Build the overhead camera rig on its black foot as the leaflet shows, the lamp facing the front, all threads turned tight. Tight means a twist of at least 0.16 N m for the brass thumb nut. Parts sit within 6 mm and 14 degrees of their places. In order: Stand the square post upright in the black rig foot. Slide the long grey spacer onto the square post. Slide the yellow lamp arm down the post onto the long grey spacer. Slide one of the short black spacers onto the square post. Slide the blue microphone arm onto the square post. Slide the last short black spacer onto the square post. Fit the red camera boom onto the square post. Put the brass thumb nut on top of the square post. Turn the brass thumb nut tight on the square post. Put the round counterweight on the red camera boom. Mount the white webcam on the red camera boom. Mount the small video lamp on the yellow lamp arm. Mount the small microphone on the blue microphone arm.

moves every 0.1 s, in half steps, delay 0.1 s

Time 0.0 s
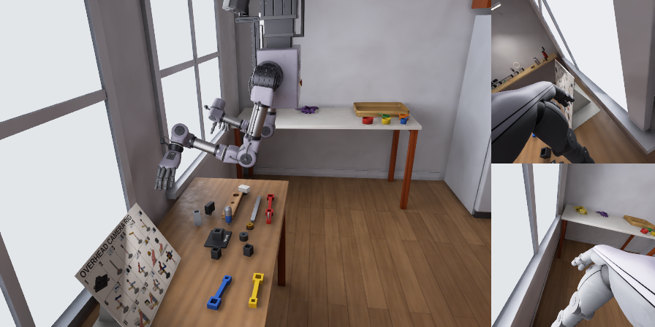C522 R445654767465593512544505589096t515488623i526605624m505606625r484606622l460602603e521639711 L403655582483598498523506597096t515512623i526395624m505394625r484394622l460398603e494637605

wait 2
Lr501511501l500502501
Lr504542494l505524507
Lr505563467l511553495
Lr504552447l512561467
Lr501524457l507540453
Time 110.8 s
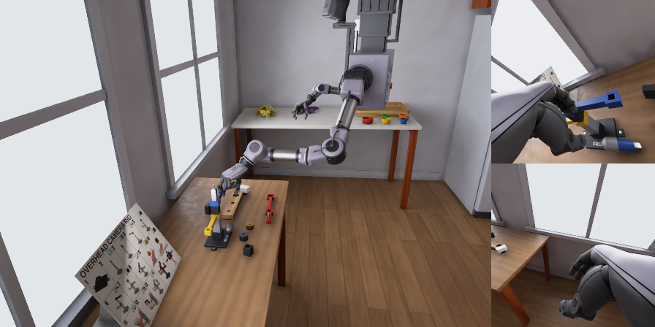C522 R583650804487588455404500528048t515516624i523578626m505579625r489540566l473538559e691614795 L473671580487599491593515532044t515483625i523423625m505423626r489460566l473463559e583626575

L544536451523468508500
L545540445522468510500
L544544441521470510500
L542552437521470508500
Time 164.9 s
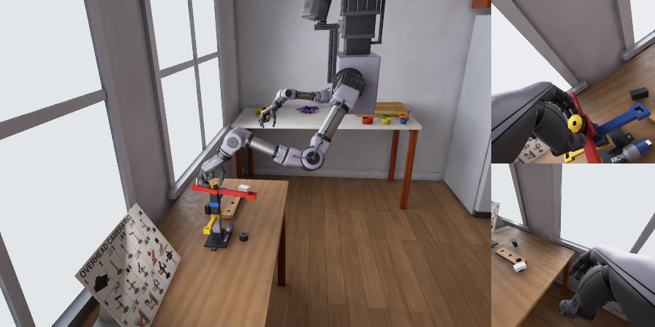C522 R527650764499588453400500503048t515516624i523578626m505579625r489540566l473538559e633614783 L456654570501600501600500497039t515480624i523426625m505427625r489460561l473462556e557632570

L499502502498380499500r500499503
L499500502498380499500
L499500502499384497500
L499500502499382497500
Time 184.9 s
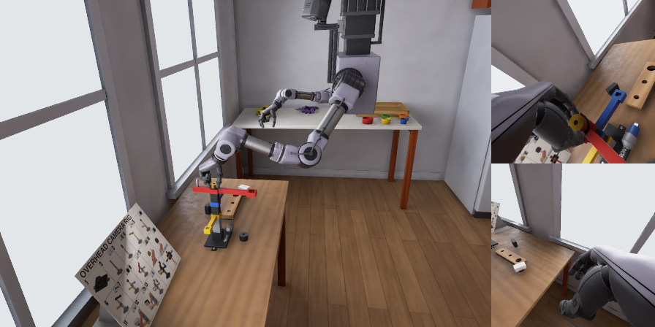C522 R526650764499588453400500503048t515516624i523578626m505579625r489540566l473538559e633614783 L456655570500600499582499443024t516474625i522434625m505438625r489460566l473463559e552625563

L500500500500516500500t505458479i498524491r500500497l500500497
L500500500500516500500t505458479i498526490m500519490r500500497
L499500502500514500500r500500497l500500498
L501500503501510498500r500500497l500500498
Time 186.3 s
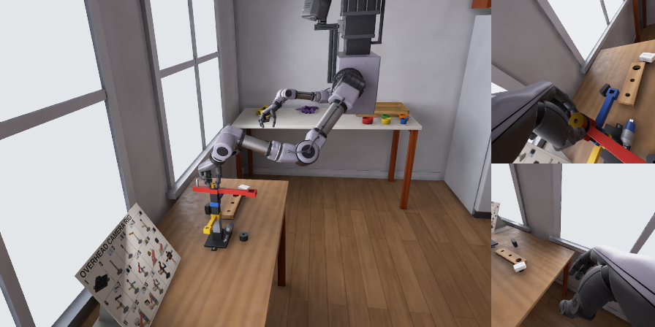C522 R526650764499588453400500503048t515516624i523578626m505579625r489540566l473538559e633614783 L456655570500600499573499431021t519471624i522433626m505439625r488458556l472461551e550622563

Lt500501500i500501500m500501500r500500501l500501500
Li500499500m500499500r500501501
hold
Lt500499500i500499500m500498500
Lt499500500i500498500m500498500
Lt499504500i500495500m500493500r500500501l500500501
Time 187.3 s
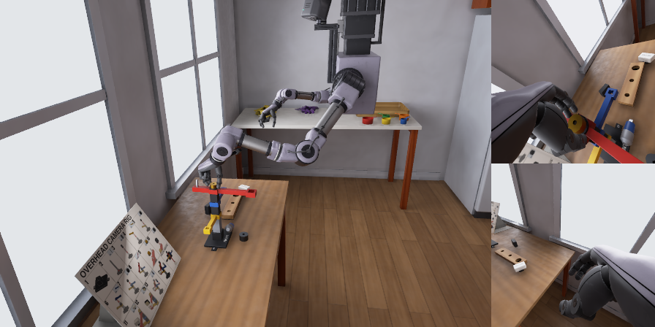C522 R526650764499588453400500503048t515516624i523578626m505579625r489540566l473538559e633614783 L456655570500600499572499431045t517482624i523422625m505423624r489459561l473462556e550622563

Lm500501501
Lr500500502
Li500501500l500500501
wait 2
L500492500
L502482501
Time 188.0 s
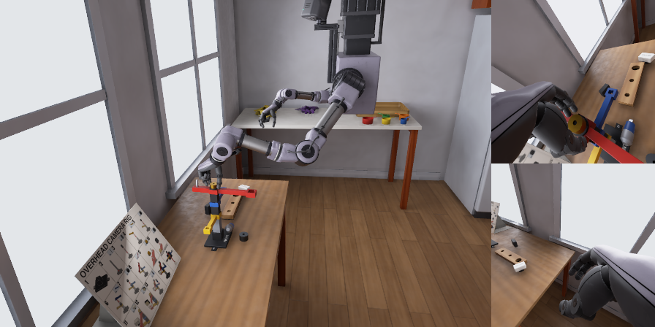C522 R526650764499588453400500503048t515516624i523578626m505579625r489540566l473538559e633614783 L456655570500600499572499431047t515484624i523423625m505423625r489460566l473462560e550622563

L503470504499498502500
L510468507496498503500
L526484515491496505500
L543506525489494508500t500502500i500498500m500498500
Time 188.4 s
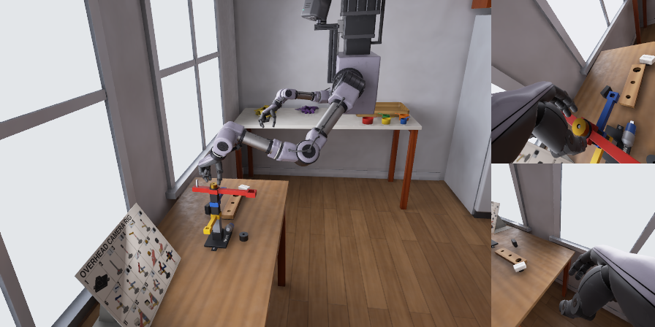C522 R526650764499588453400500503048t515516624i523578626m505579625r489540566l473538559e633614783 L457649571499600498573499431047t515484624i523423625m505423625r489460566l473462560e551622561

L562534534486494511500t500505500i501494500m500494500
L573556537485494513500t500506500m500494500
L578572537486496511500
L576578531489498510500m500498500
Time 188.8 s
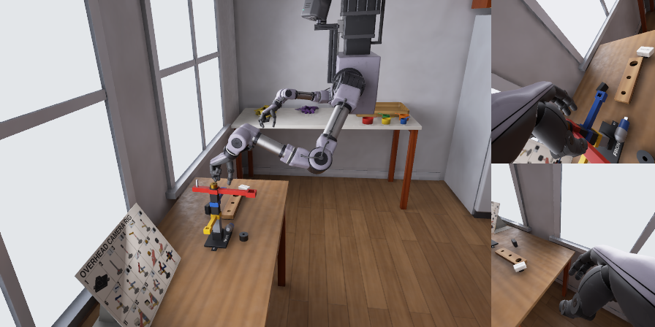C522 R526650764499588453400500503048t515516624i523578626m505579625r489540566l473538559e633614783 L468655577492599488576498435055t515488624i524418625m505418625r489460566l473462560e565631559

L570582524489498510500
L567590516488498512500
L559598510489500510500
L547602503489502510500
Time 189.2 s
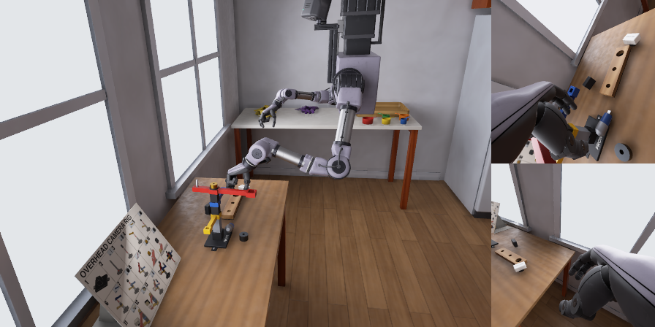C522 R526650764499588453400500503048t515516624i523578626m505579625r489540566l473538559e633614783 L482671582485597479577499436059t515490624i524417625m505416625r489460566l473462560e585640563

L532604493489502510500
L521604483489502510500
L508596477491504509500
L501588474491504509500
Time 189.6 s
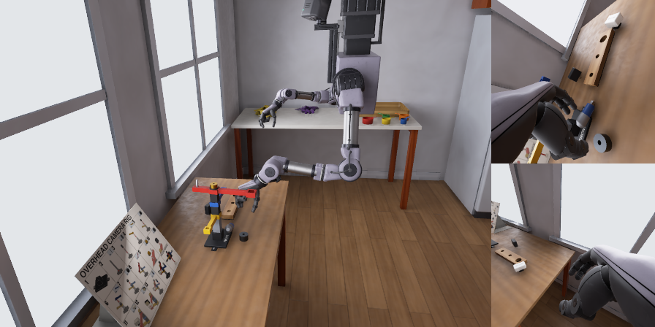C522 R527650764499588453400500503048t515516624i523578626m505579625r489540566l473538559e633614783 L490693580478593472576499435059t515490624i524417625m505416625r489460566l473462560e598646570

L495562478495502506500
L495540487496500505500
L494518493
hold
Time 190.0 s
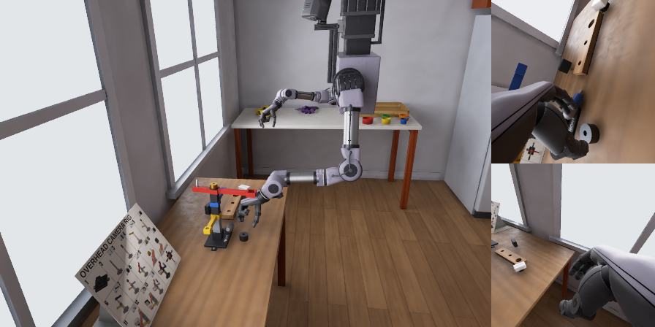C522 R526650764499588453400500503048t515516624i523578626m505579625r489540566l473538559e633614783 L489706576473591468575500434059t515490624i524417625m505416625r489460566l473462560e598647573

hold
L501500498
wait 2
L497508496
L494518493
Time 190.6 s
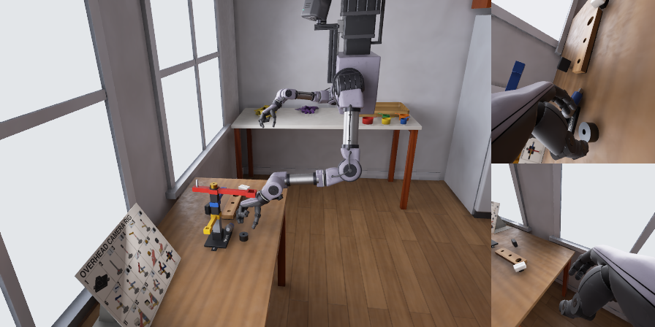C522 R526650764499588453400500503048t515516624i523578626m505579625r489540566l473538559e633614783 L489707575472591468575500434059t515490624i524417625m505416625r489460566l473462560e598647574

L490534489
L487544485
L488544483500502500500
L489538486t500497500i500502500m500502500
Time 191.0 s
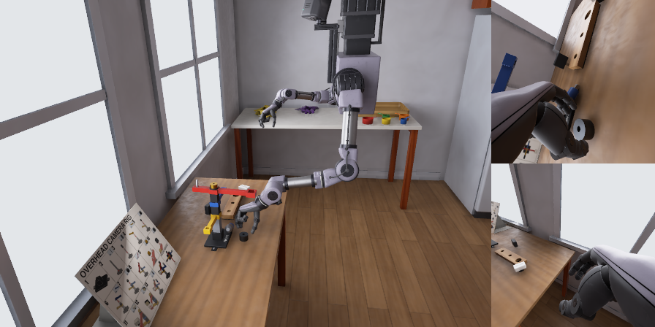C522 R526650764499588453400500503048t515516624i523578626m505579625r489540566l473538559e633614783 L487714573473591468575500434059t515490624i524417625m505416625r489460566l473462560e595647575

L492526489500500500500t500495500
L495516496t500487499i500506500m500506499r500500498l500500498
Lt500498500i500501500m500501500r500500501l500501500
L498502499t500503500r500500501
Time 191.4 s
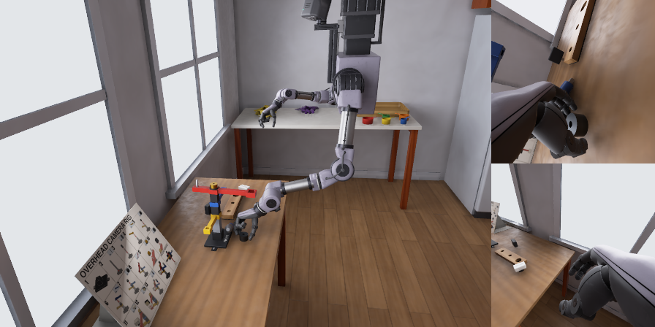C522 R526650764499588453400500503048t515516624i523578626m505579625r489540566l473538559e633614783 L486720571472591468575500434051t515485624i524419625m505419625r489460565l473462559e591647576

Ll500500501
Lt500497500i500504500m500504500
Lt500491500i499508500m500508500
Lt500488500i499511500m500511500
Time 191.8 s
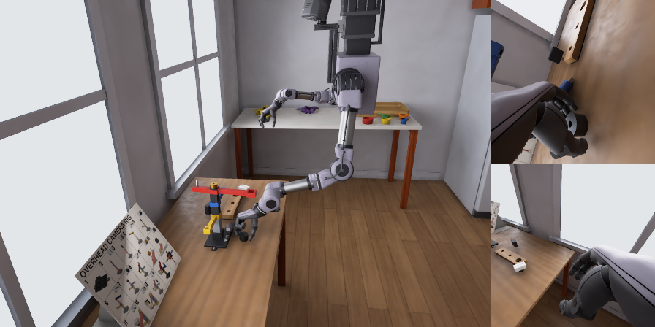C522 R526650764499588453400500503048t515516624i523578626m505579625r489540566l473538559e633614783 L485720571472591468575500434052t515486624i523420625m505420625r489460566l473463560e591647576

Lt500497500i500502500m500502500
Lt501484497i499508499m500507498r500500498l500500498
Lt503469489i499514496m500514494r500500497
Lt505459483i498521494m500520492l500500497
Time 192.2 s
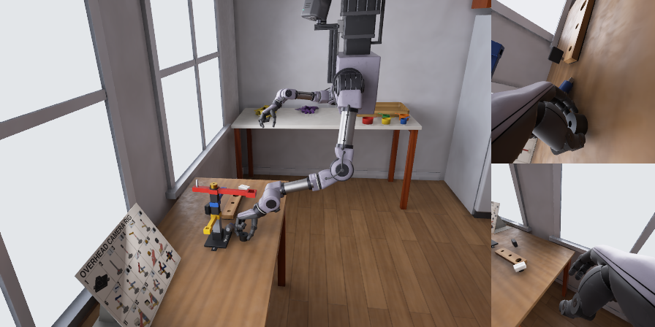C522 R526650764499588453400500503048t515516624i523578626m505579625r489540566l473538559e633614783 L485720571472591468575500434037t515478624i523428625m505427625r489460566l473462560e591647576

Lt504462483r500500497
L500498500t505461483i498523493m500522492r500500497l500500498
L500496500t505462484i498522493l500500498
L500490500t505465486i498521494m500520493r500500497l500500498
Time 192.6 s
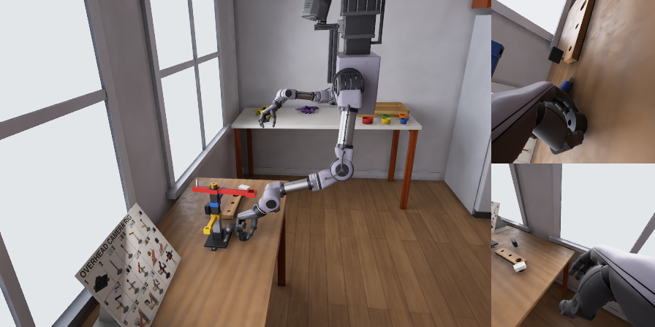C522 R526650764499588453400500503048t515516624i523578626m505579625r489540566l473538559e633614783 L485720571472591468575500434031t514474623i523429625m505428625r489460562l473462556e591647576

L500480500t504470489i499517496m500516495l500500498
L498474499t504476492i499513497m500513496r500499497l500499498
L498476499t503482495i499510498m500510497r500499497l500499498
L499484502t502487497i499508498m500508498l500499498
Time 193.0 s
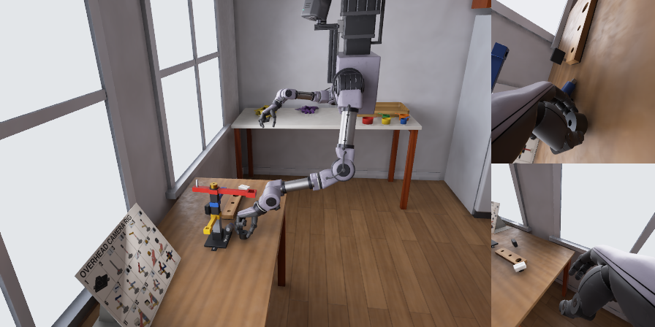C522 R527650764499588453400500503048t515516624i523578626m505579625r489540566l473538559e633614783 L486717571473591468575499434031t514475624i523429625m505428625r489460559l473462554e592647575

L500492500t501488497i499507498m500507498r500499498
Lt501487497i499508498l500499499
Lt502481495i499510498m500509497r500498499
Lt503473492i499514497m500513496l500499499
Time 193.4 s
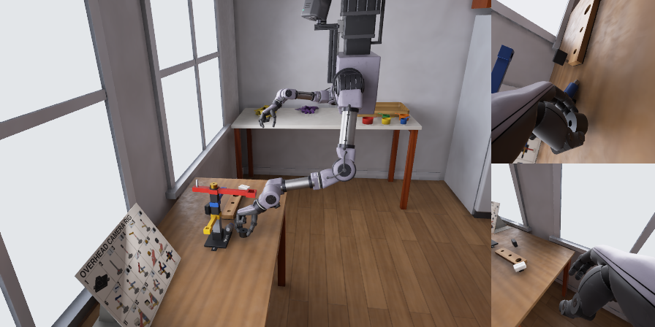C522 R527650764499588453400500503048t515516624i523578626m505579625r489540566l473538559e633614783 L485715571473591468575499434032t515476624i523429625m505428625r488458556l473461552e592646574

Lt503470490i499515496m500515495
L501498503
L508492511t503473491m500514495
L517486519t502474491i499514496m500513495
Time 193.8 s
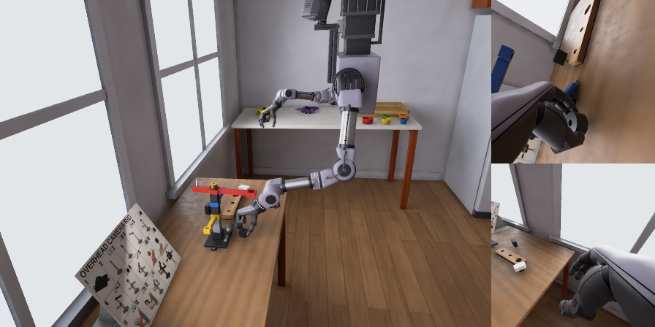C522 R526650764499588453400500503048t515516624i523578626m505579625r489540566l473538559e633614783 L485715571472591468575499434031t515475624i523429625m505429625r488457555l472460551e592646574

L527472533t502476493i499513497m500512496
L527458541t502478493i499512497m500511496
L512442541i499511497
L494426532t502480494m500510496
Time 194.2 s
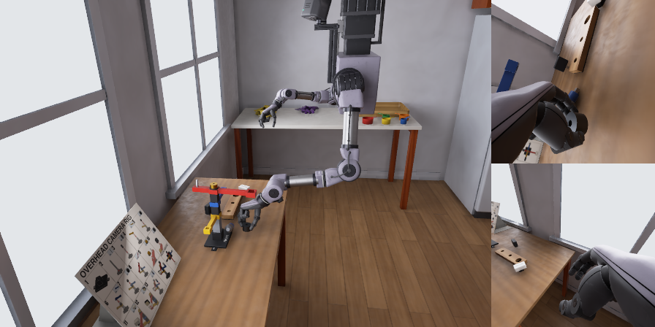C522 R527650764499588453400500503048t515516624i523578626m505579625r489540566l473538559e633614783 L490709577472591468575500434031t515475624i523429625m505429625r488457555l472460551e599647575

L470410521t502481495i499510498m500510497
L456402513t502480495
L451400510t502478494i499511498
L453398511498502499500
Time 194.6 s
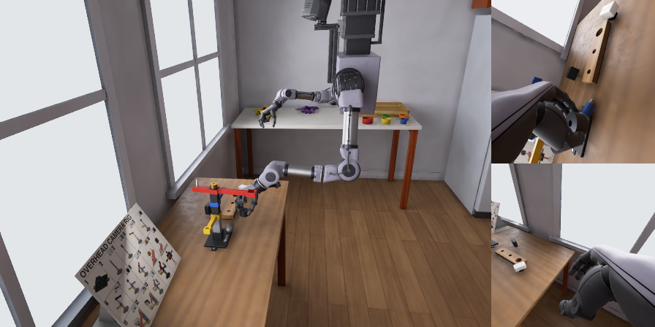C522 R527650764499588453400500503048t515516624i523578626m505579625r489540566l473538559e633614783 L486693582472591468575500434032t515476624i523429625m505429625r488457555l472460551e596647575

L456398514t502480494i499511497
L455398516t502481495i499510498m500510497
L455400516t502482495m500509497
L450398512
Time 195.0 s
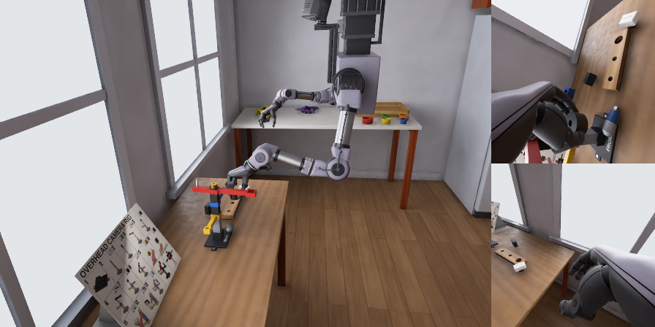C522 R526650764499588453400500503048t515516624i523578626m505579625r489540566l473538559e633614783 L477672585472590468574499433032t515475624i523429625m505429625r488457555l472460551e584646575

L442404506501500503500
L435412498501502503500
L426424487
L418438477
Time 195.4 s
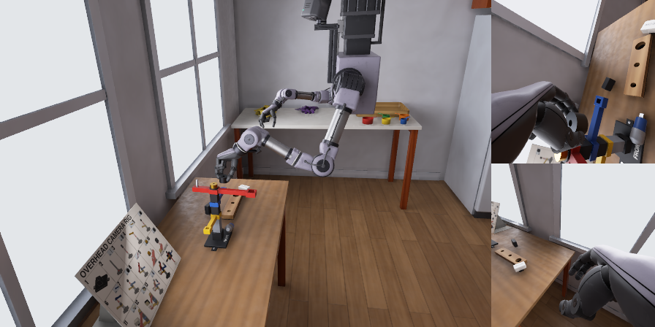C522 R527650764499588453400500503048t515516624i523578626m505579625r489540566l473538559e633614783 L465653586471590468574500433032t515475624i523429626m505429625r488457555l472460551e568641577

L412452465502502501500
L413468459
L428484461
L445498472
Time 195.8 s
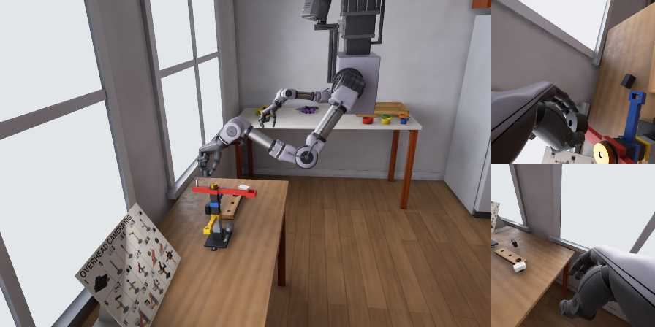C522 R526650764499588453400500503048t515516624i523578626m505579625r489540566l473538559e633614783 L448643579471591469573500432032t515475624i523429626m505429625r488457555l472460551e551631578

L468508483
L485512490
hold
hold
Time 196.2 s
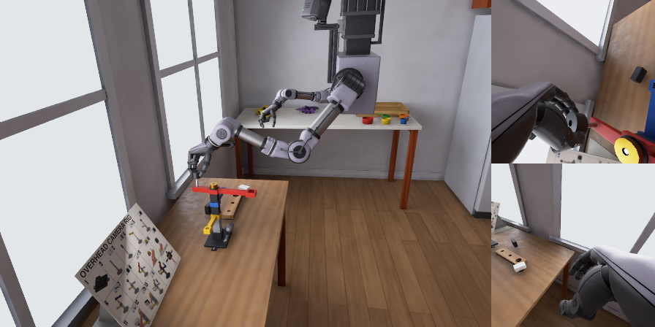C522 R526650764499588453400500503048t515516624i523578626m505579625r489540566l473538559e633614783 L440643575471591469573500432032t515475624i523429626m505429625r488457555l472460551e545626578

hold
L500500500
L498504499503500499500
L495508497506502496500
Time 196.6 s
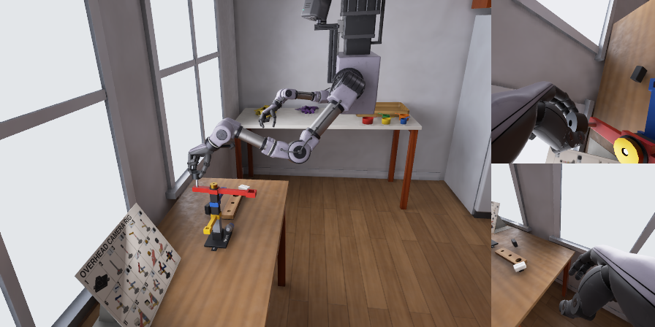C522 R527650764499588453400500503048t515516624i523578626m505579625r489540566l473538559e633614783 L440644575471591469573501432032t515475624i523429626m505429625r488457555l472460551e545626578

L495508496
L497506496
L500508500
L500506500
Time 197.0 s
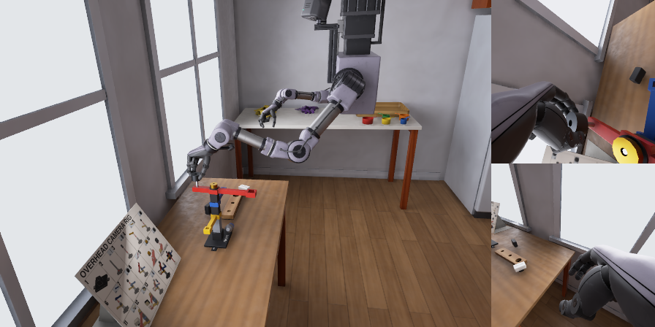C522 R527650764499588453400500503048t515516624i523578626m505579625r489540566l473538559e633614783 L439646575472592472573501431032t515475624i523429626m505429625r488457555l472460551e544625578

L500504500
L500504500
L499506502
L499504502
